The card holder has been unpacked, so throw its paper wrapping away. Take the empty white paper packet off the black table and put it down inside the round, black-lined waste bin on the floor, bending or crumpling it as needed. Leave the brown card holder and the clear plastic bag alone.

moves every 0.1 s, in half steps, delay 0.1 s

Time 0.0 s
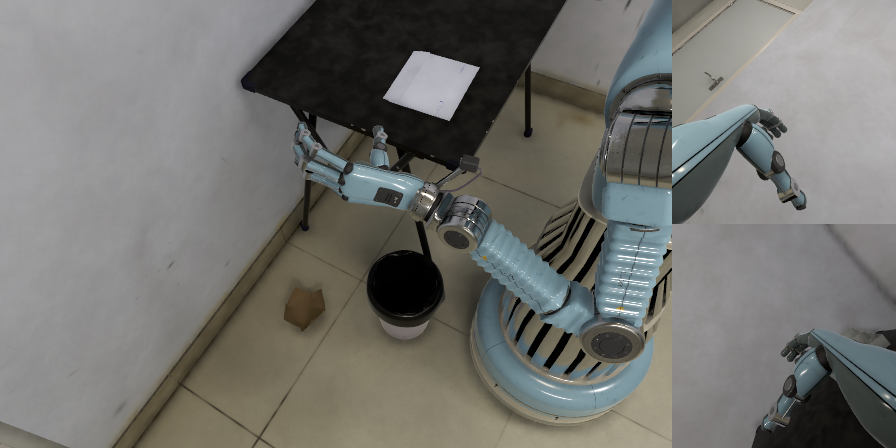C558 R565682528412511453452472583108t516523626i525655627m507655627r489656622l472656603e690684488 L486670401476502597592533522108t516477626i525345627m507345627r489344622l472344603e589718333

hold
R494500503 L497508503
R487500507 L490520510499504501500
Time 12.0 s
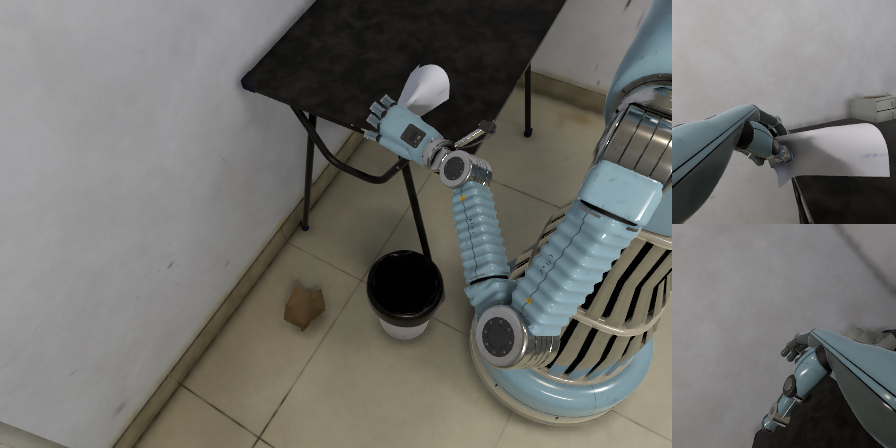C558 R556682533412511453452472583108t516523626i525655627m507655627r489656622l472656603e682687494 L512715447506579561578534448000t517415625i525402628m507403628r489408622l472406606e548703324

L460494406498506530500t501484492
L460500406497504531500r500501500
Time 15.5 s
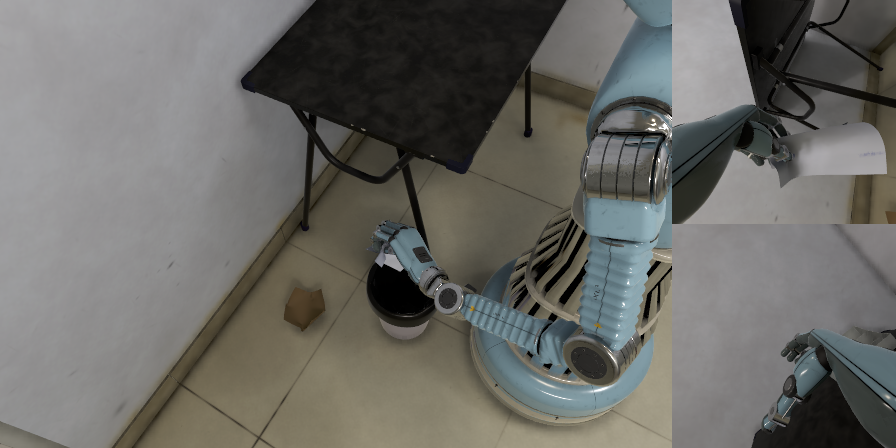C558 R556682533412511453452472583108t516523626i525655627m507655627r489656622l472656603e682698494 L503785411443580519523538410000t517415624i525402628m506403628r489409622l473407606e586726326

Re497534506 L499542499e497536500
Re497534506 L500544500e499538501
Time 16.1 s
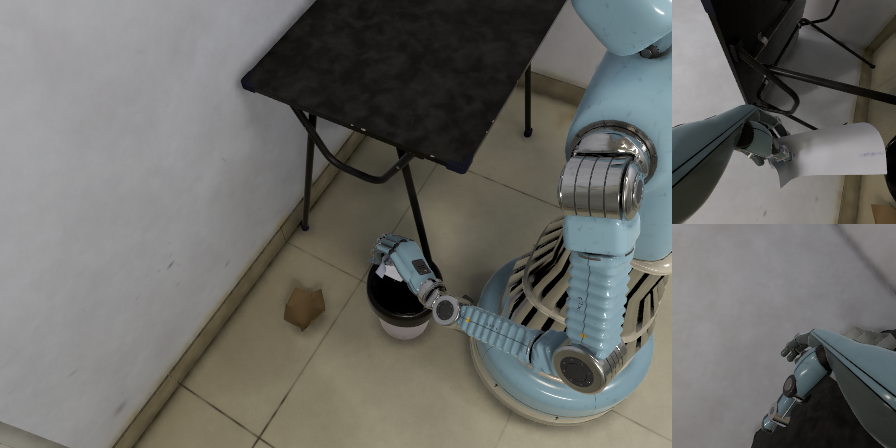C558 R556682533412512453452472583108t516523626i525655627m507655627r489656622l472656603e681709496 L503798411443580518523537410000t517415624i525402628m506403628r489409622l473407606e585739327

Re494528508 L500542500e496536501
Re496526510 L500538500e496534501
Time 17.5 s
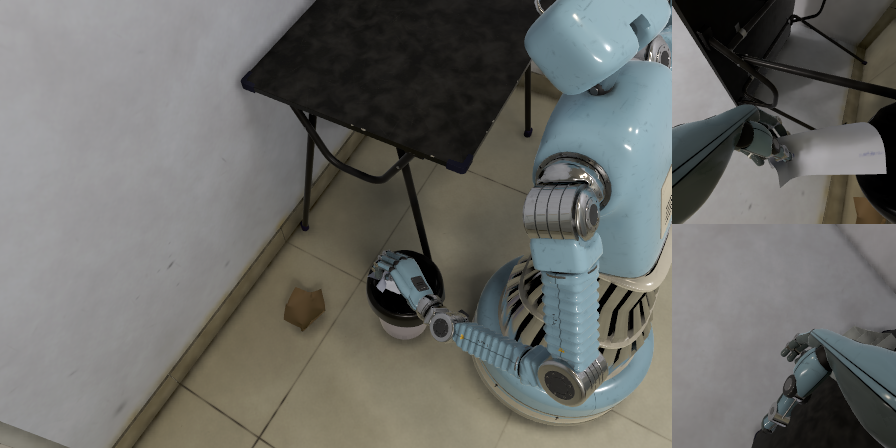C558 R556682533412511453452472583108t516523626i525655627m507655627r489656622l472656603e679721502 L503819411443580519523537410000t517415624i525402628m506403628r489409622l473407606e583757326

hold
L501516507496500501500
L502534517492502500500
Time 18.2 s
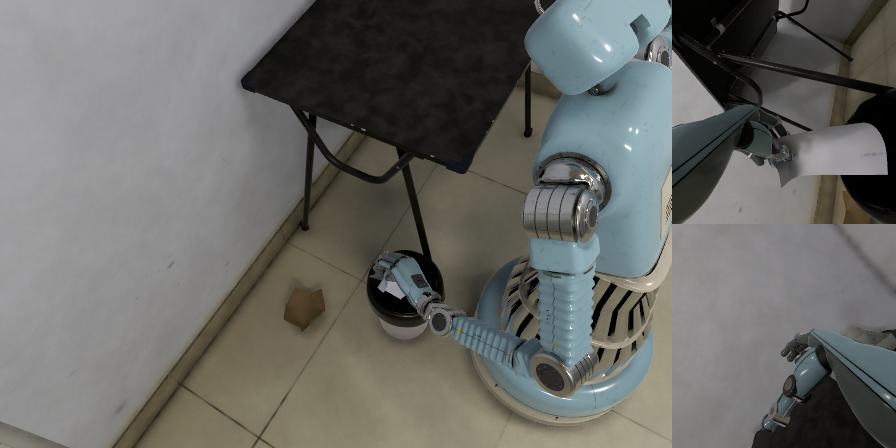C558 R556682533412511453452472583108t516523626i525655627m507655627r489656622l472656603e679721502 L504830416443581512522529407000t517415624i525402628m506403628r489409622l473407606e581761333

L512574533483502497500t501486494i498512496m500507498
L516576531482502495500t501485493i498513496
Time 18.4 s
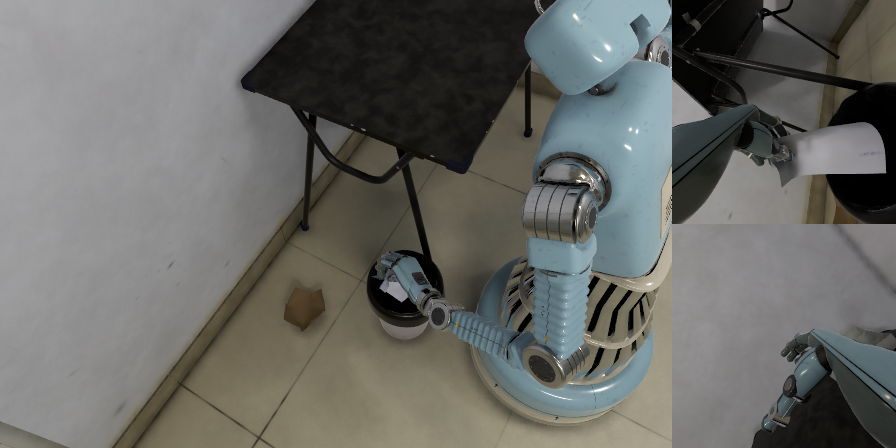C558 R556682533412511453452472583108t516523626i525655627m507655627r489656622l472656603e679721502 L505838419443582507520522405000t517415624i525401628m506403628r489409622l473407606e579764338

L519576529480504497500t501483492i498514495m499508497
L518576524480504497500
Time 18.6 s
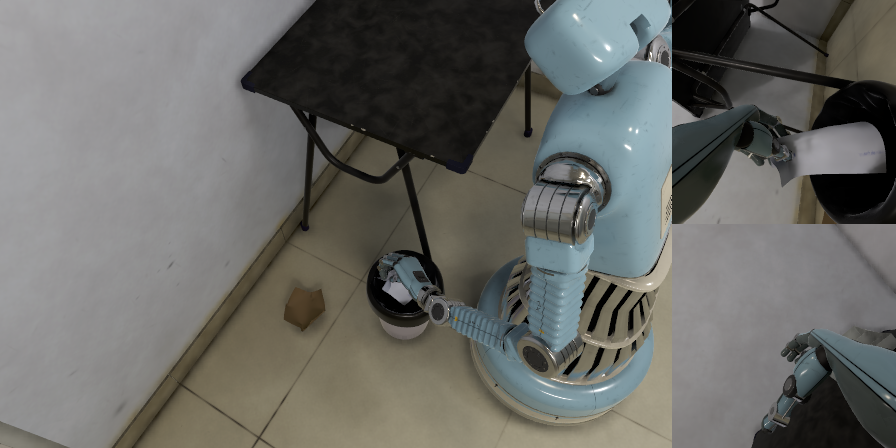C558 R556682533412511453452472583108t516523626i525655627m507655627r489656622l472656603e679721502 L507847423444583502520516403000t517415624i525402628m507403628r489409622l473407606e578767344

L517576520482504495500i497514495
L514578517483504494500t501483492m500509497
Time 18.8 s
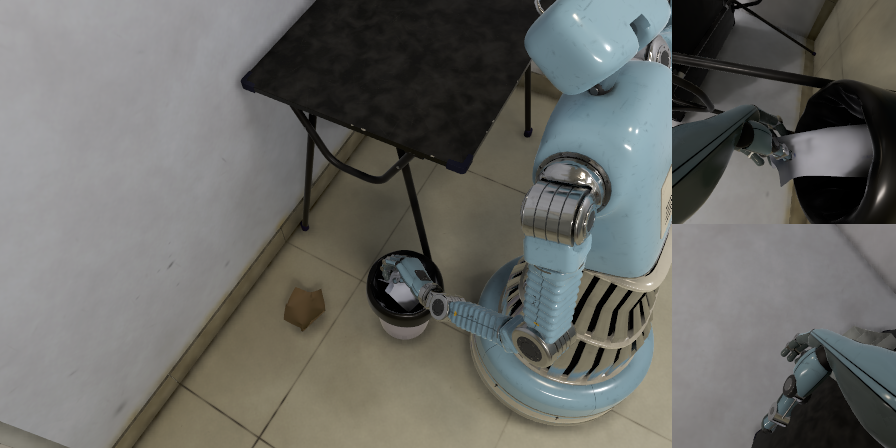C558 R556682533412511453452472583108t516523626i525655627m507655627r489656622l472656603e679721502 L509853425444583498519510402000t517414624i526402628m506403628r489409622l473407606e577769350

L507580513482504495500
L501578507482504495500
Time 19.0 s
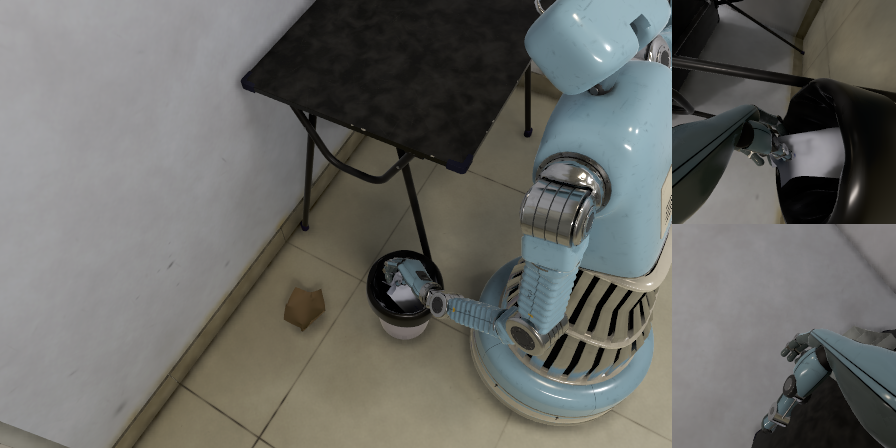C558 R556682533412511453452472583108t516523626i525655627m507655627r489656622l472656603e678721502 L511864427446584492517502401000t517414624i526402628m506403628r489409622l473407606e575771357

L497568503486504497500
L493558498489504497500
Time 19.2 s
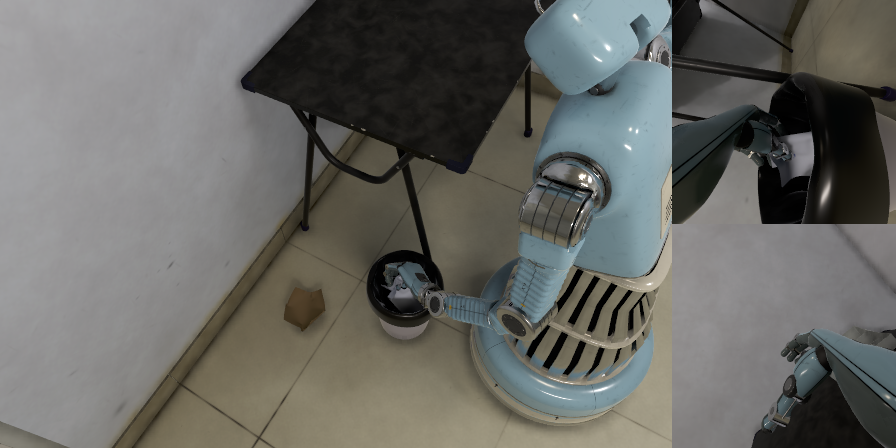C558 R556682533412511453452472583108t516523626i525655627m507655627r489656622l472656603e678721502 L511873428447584487515495401000t517413624i526402628m506403628r489409622l473407606e571773365

L493544496489502497500
L496530496
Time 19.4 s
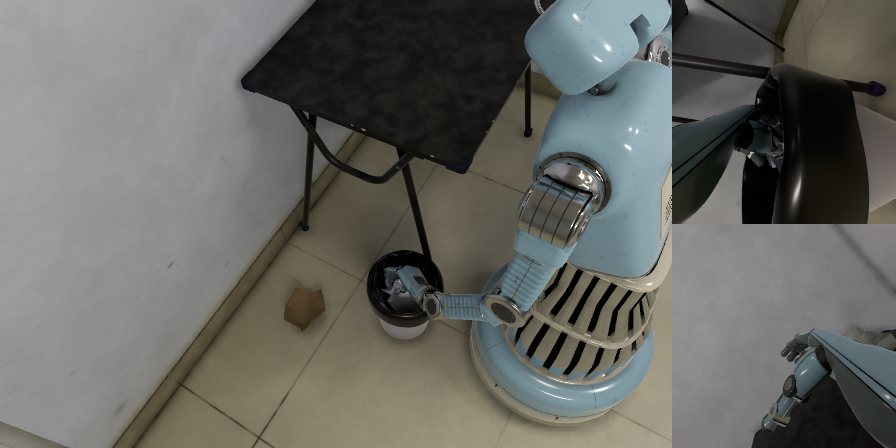C558 R556682533412511453452472583108t516523626i525655627m507655627r489656622l472656603e678721502 L510879428447583485514491401000t517413624i526402628m506403628r489409622l473407606e566773373

L499516499496500498500
hold
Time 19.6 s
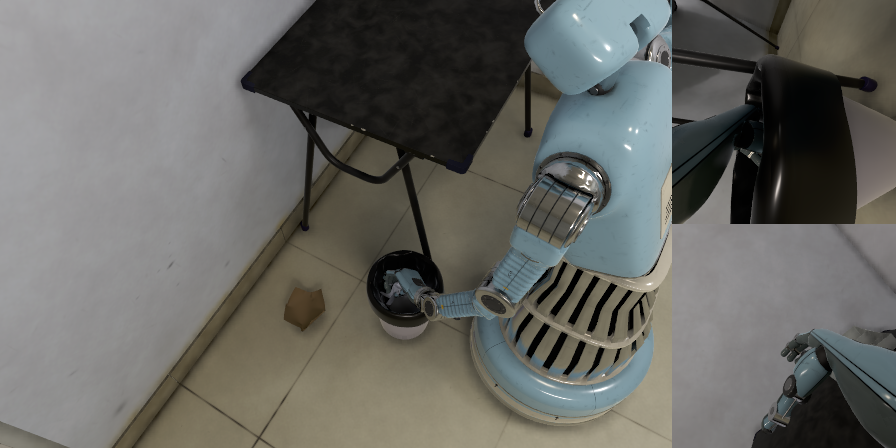C558 R556682533412511453452472583108t516523626i525655627m507655627r489656622l472656603e678721502 L510883427447583483513488402000t517413624i526402628m506403628r489409622l473407606e562773377

Lt501485493m500508497
Lt501489495i497511497m500507498
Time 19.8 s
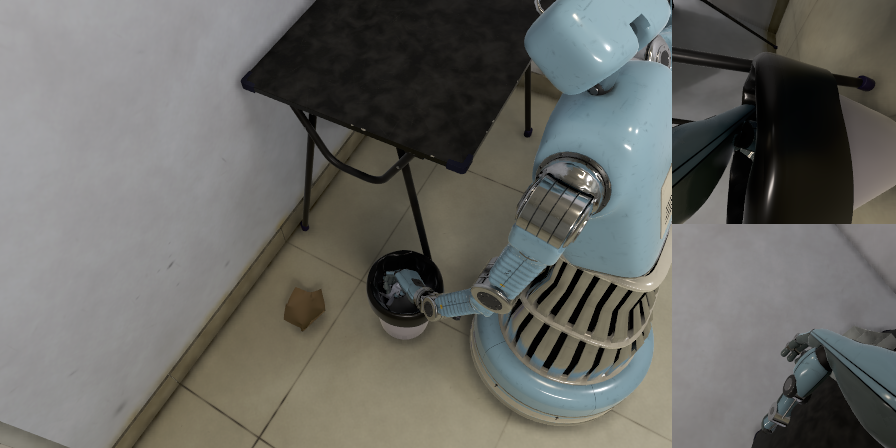C558 R556682533412511453452472583108t516523626i525655627m507655627r489656622l472656603e678721502 L509883427447583482513487402000t517413624i526402628m506403628r489409622l473407606e561772378

Lt500492496i498509497m500506498
Lt499500500i499502498m500499499r499493501l499493501
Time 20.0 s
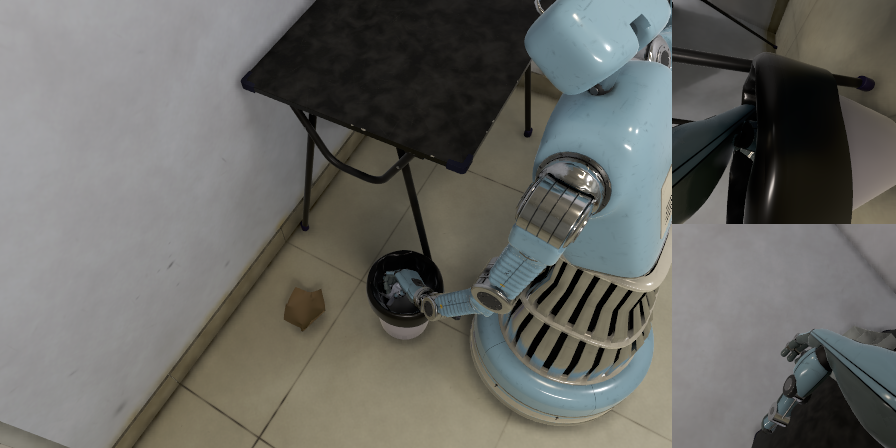C558 R556682533412511453452472583108t516523626i525655627m507655627r489656622l472656603e678721502 L509883427447583482513487402000t517414624i526402628m507403628r489409622l473407606e561772378

Lt500514504i499488500m500486500r499480501l499483502
Lt500525504i499481500m500478500r500474501l498476500
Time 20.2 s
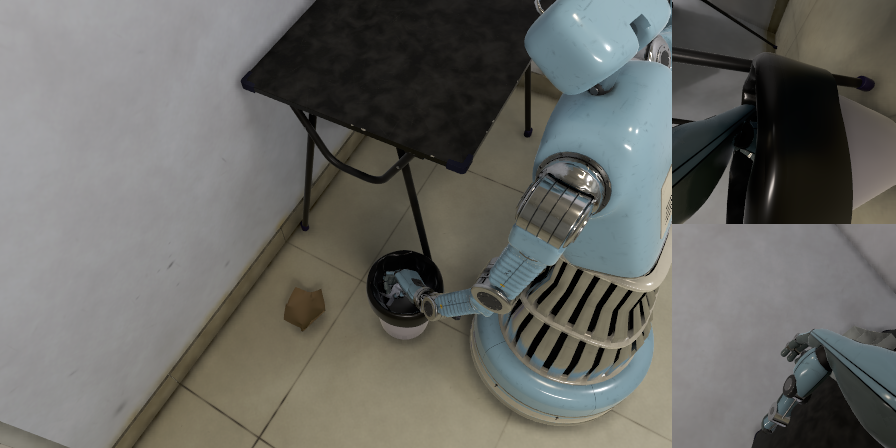C558 R556682533412511453452472583108t516523626i525655627m507655627r489656622l472656603e678721502 L509883427447583482513487402000t517415624i526402628m507403628r489408622l473406607e561772378

Lt500522503i499479500r500482500l500483500
Lt500515500m500488499r500488499l501487499
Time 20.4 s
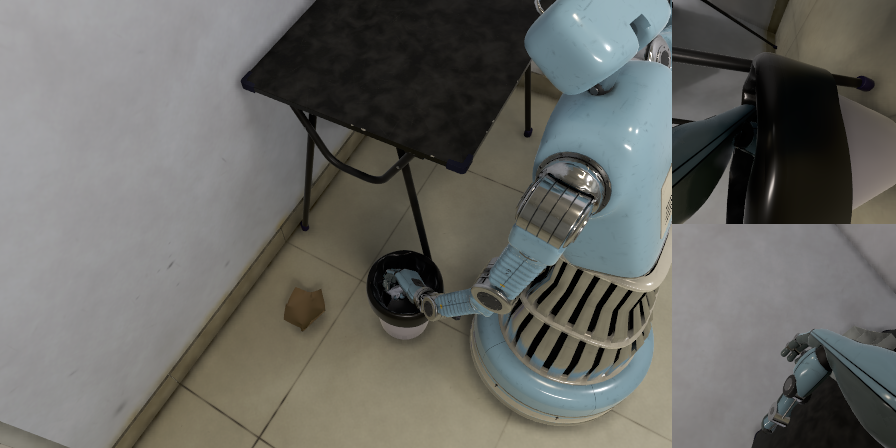C558 R556682533412511453452472583108t516523626i525655627m507655627r489656622l472656603e679721502 L510883427448583482513487402017t517425627i525392628m507391628r488391624l471391608e561772378

Lt499509500r500494499l501491499
Lt500505500
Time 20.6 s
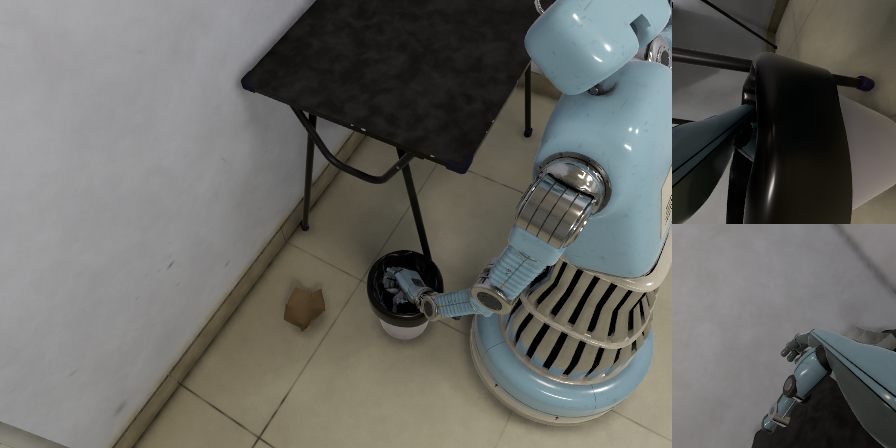C558 R556682533412511453452472583108t516523626i525655627m507655627r489656622l472656603e678721502 L509883427448583482513487402040t516438628i525381628m507381628r488383623l472382608e561772378

Lt499505499l500497499
Lt501498498
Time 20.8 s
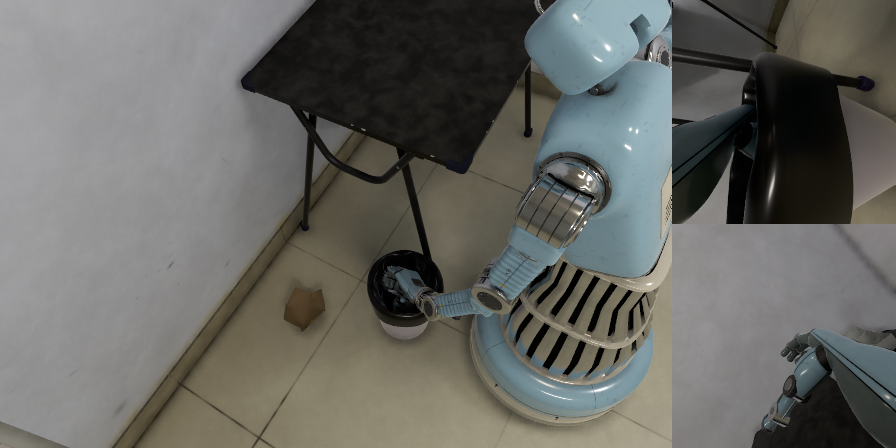C558 R556682533412511453452472583108t516523626i525655627m507655627r489656622l472656603e678721502 L509883427448583482513487402048t516444630i525380628m507379627r489379623l472377607e561772378

Lt500498499
hold
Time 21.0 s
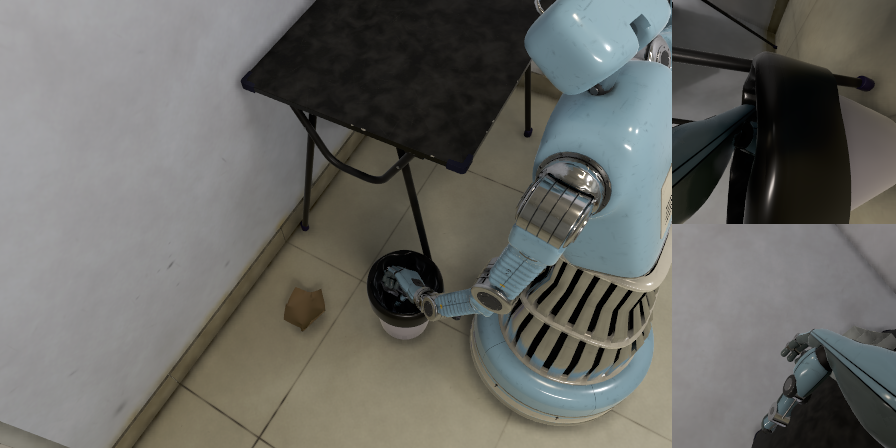C558 R556682533412511453452472583108t516523626i525655627m507655627r489656622l472656603e678721502 L509883427448583482513487402048t516445628i525380628m507379627r489379623l472376607e561772378

L500496500
L502482496
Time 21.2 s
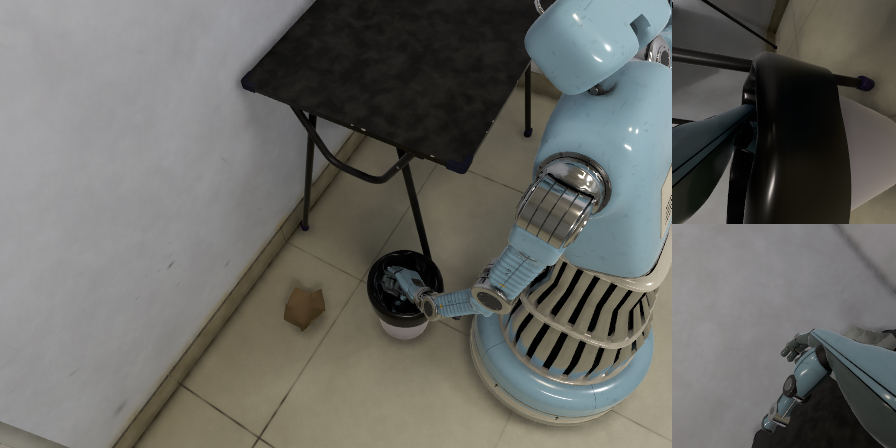C558 R556682533412511453452472583108t516523626i525655627m507655627r489656622l472656603e678721502 L509883427448583482513487402047t516443628i525380628m507379627r489379622l472376607e561772378

L503464494
L509440495497502500500
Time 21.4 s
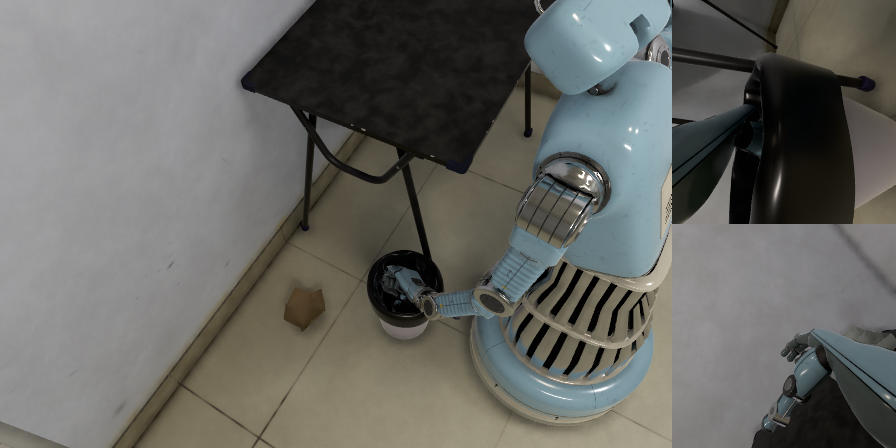C558 R556682533412511453452472583108t516523626i525655627m507655627r489656622l472656603e679721502 L509882427448583482513487402046t516442628i525380628m507379627r489379622l472376607e564773375

L513420496
L518414496
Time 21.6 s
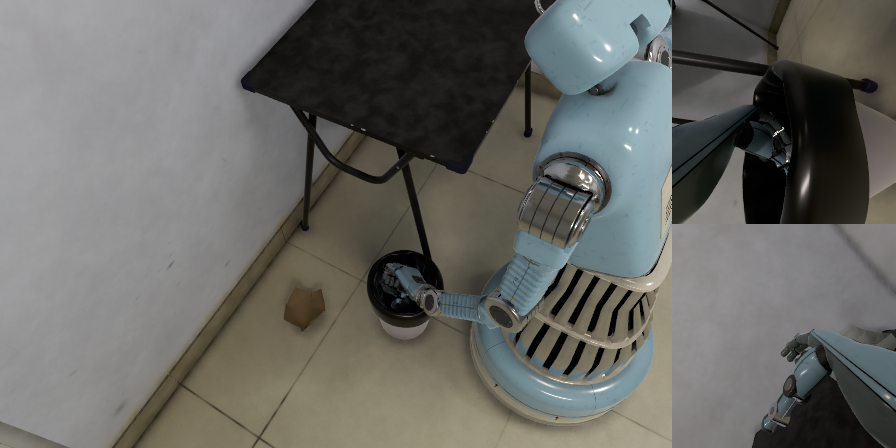C558 R556682533412511453452472583108t516523626i525655627m507655627r489656622l472656603e679721502 L510878426448583481513486402046t516442628i525380628m507379627r489379622l472376607e567772364

L517414495500500500500t500504500i500496500m500496500r500496500l500496500
L516416493497502500500
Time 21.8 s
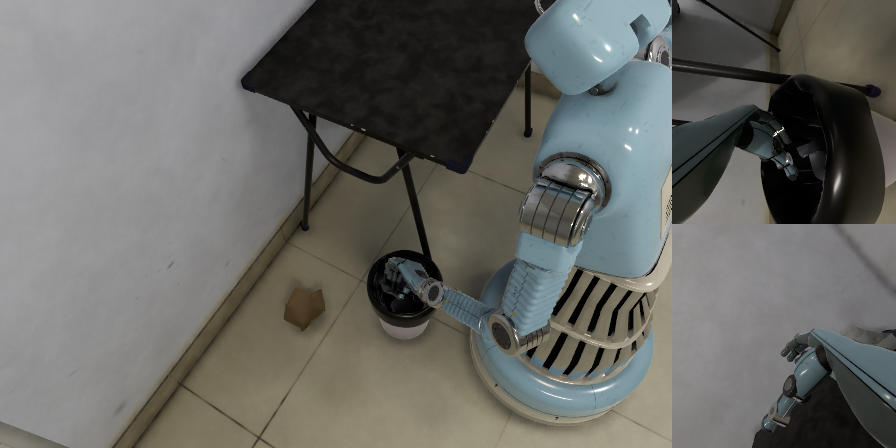C558 R556682533412511453452472583108t516523626i525655627m507655627r489656622l472656603e678721502 L512866425448583480513485402046t516442628i525379628m507379627r489379622l472376607e566770351

L514416492497502500500t500506500i500494500m500495500r500494500l500494500
L513416493499502501500t500513500i500488500m500489500r500488500l501490500
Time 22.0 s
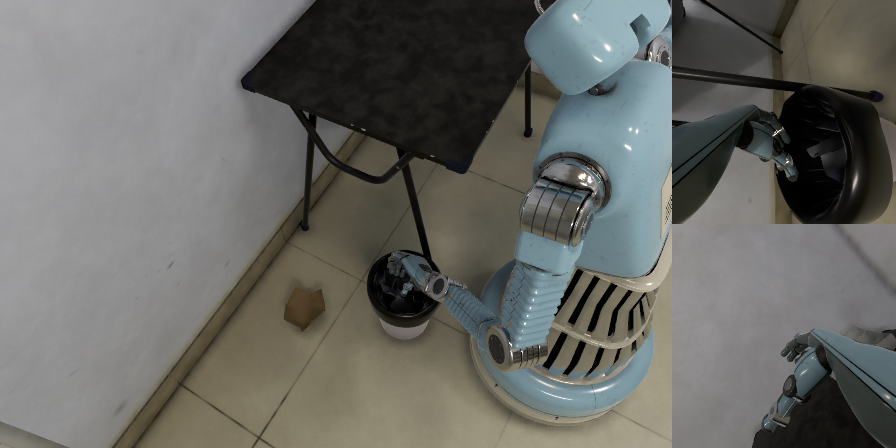C558 R556682533412511453452472583108t516523626i525655627m507655627r489656622l472656603e679721502 L514857425448583480513484402052t516445628i525377628m507376627r489376623l472373607e562766342

L511416495497502503500t500506500i500495500m500495500r500494500l500495500
L510414496494502503500t500515499i500486499m500486500r500487500l500486499
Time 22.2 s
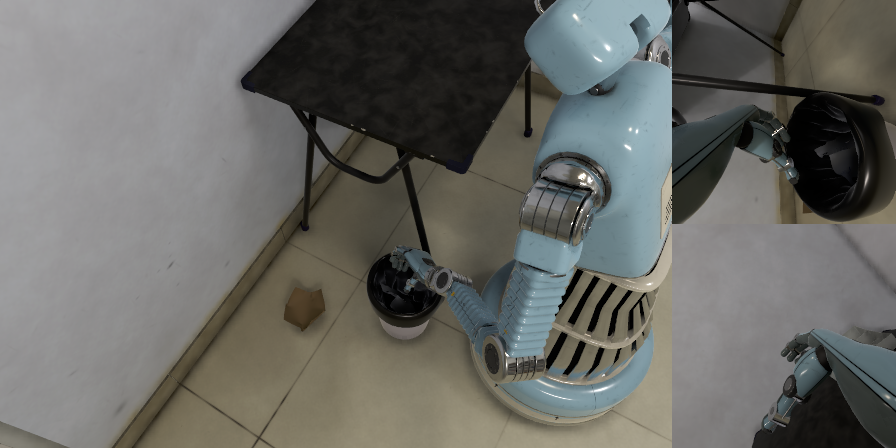C558 R556682533412511453452472583108t516523626i525655627m507655627r489656622l472656603e679721502 L516848424448583479512483402060t516449628i525372628m507372627r489371623l472368607e559762335

L510416496493502504500t500512499i500488500m500488500r500488500l501492501
L510428499494502506500
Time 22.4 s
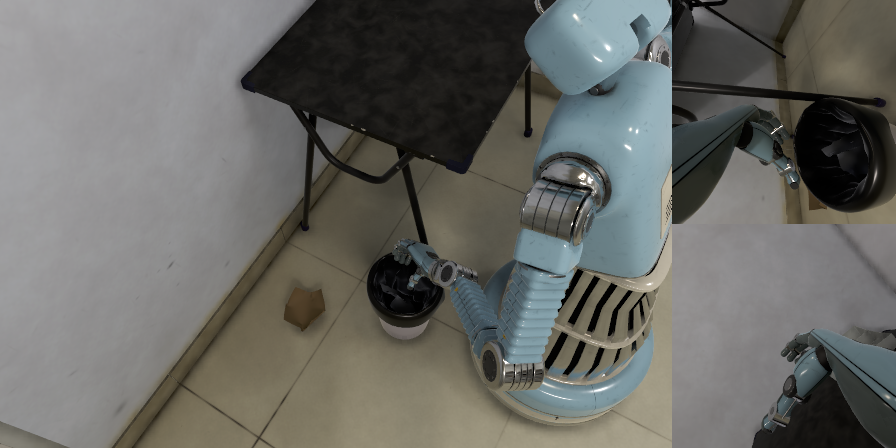C558 R556682533412511453452472583108t516523626i525655627m507655627r489656622l472656603e679721502 L518839423447582478512481402071t516455628i525367628m507367627r488366623l472363607e557759331

L507442502494502508500i500496500l500497500
L504460504493502510500l499496499
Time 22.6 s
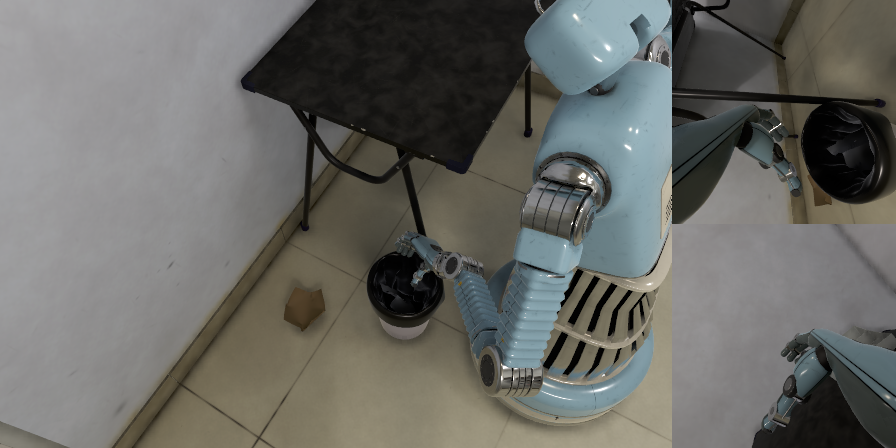C558 R556682533412511453452472583108t516523626i525655627m507655627r489656622l472656603e678721502 L520830423446581477511479403090t516464627i525357628m507357627r488356623l473356607e555757328

L503474506494502508500
L501488504496500504500
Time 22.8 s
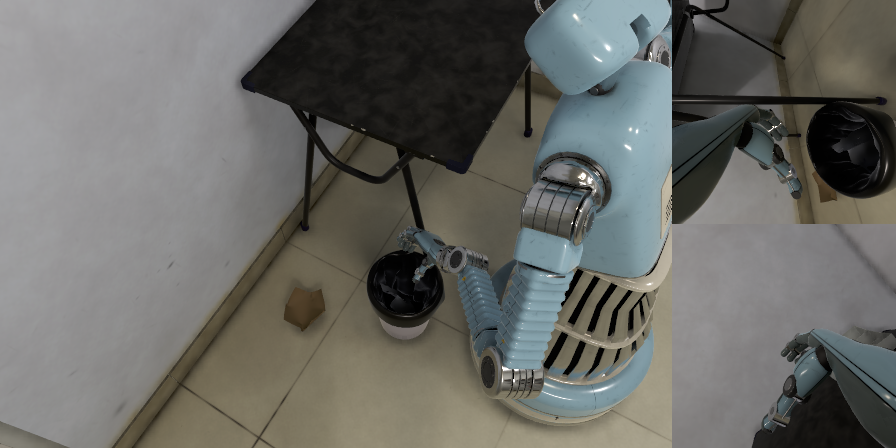C558 R556682533412511453452472583108t516523626i525655627m507655627r489656622l472656603e678721502 L521826423443578475511477403092t516465627i525356628m507357627r488356623l472354607e556757327

L500496503499500501500
hold
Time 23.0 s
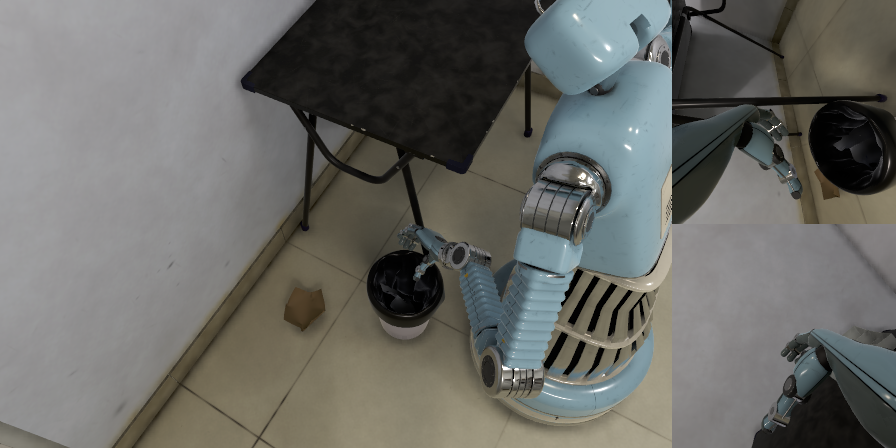C558 R556682533412511453452472583108t516523626i525655627m507655627r489656622l472656603e678721502 L521824423442577474511476404092t516465627i525356628m507357627r488355623l472352606e556757328

hold
L499500499
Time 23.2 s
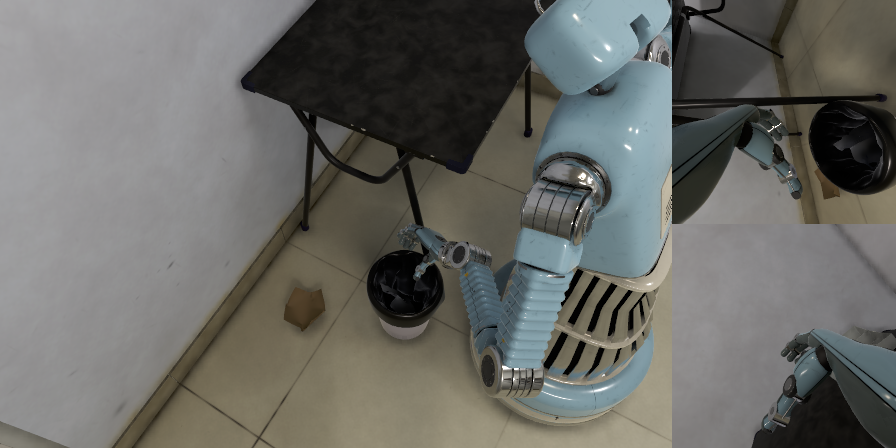C558 R556682533412511453452472583108t516523626i525655627m507655627r489656622l472656603e678721502 L521824423442577474511476404092t516465627i525356628m507357627r488355623l472352606e556757328

hold
hold
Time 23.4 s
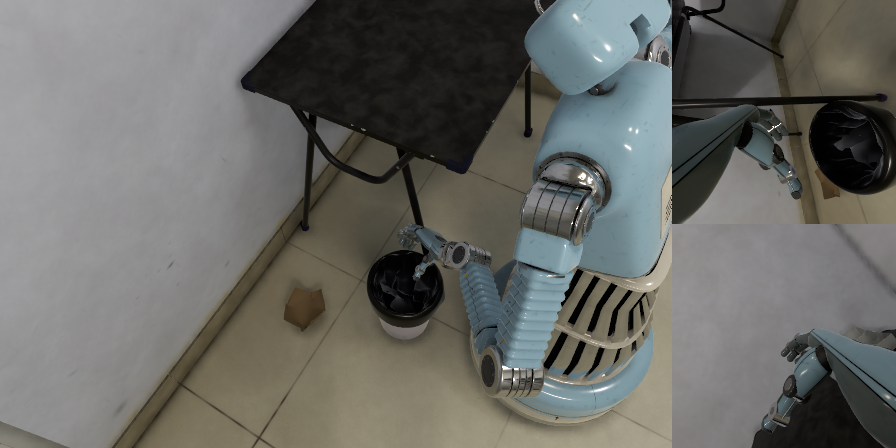C558 R556682533412511453452472583108t516523626i525655627m507655627r489656622l472656603e678721502 L521824423442577474511476404092t516465627i525356628m507357627r488355623l472352606e556757328

hold
hold
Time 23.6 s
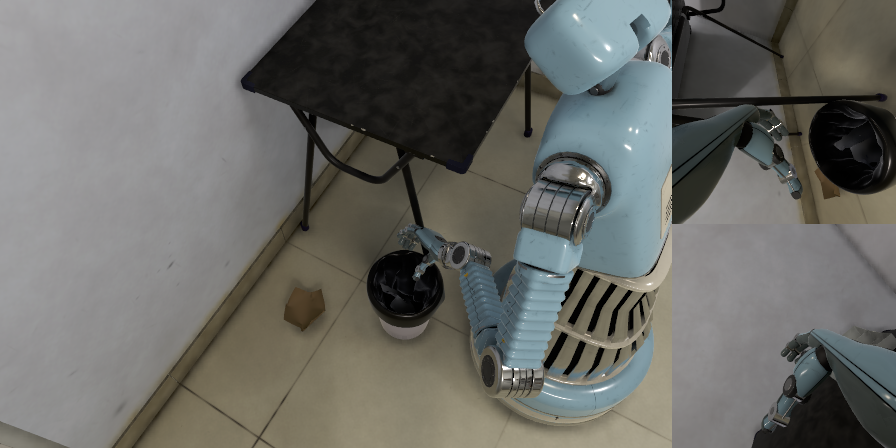C558 R556682533412511453452472583108t516523626i525655627m507655627r489656622l472656603e678721502 L521824423442577474511476404092t516465627i525356628m507357627r488355623l472352606e556757328

hold
hold
